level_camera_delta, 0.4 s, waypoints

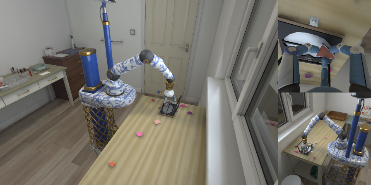R 258 770 1131, 0 100 1, 59 -1 81, 29, tips 0 -24 132, 19 11 133, -19 11 133. Base. Camera 809, 0 50 87, 100 0 0

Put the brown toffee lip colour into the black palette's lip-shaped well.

R500505500500500500485t500501500i495499498m505499498 B500500500
